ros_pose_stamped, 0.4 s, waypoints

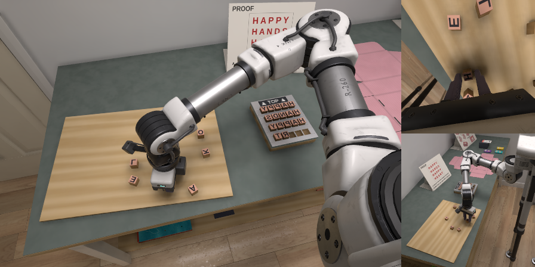R 496 229 37, -1 0 -100, 95 -31 -1, 31. Base. Camera 244 208 612, 55 -13 -83, -24 -97 0
pose: {position: {x: 0.4962, y: 0.2293, z: 0.0368}, orientation: {x: -0.809, y: -0.588, z: 0.003, w: 0.005}}
gripper: {position: 0.0307}
base: {forward: 0.0000, left: 0.0000, turn_left: 0.000}

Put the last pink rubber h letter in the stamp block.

pose: {position: {x: 0.4963, y: 0.2292, z: 0.0342}, orientation: {x: -0.811, y: -0.585, z: 0.003, w: 0.005}}
gripper: {position: 0.0000}
base: {forward: -0.0008, left: -0.0008, turn_left: 0.001}
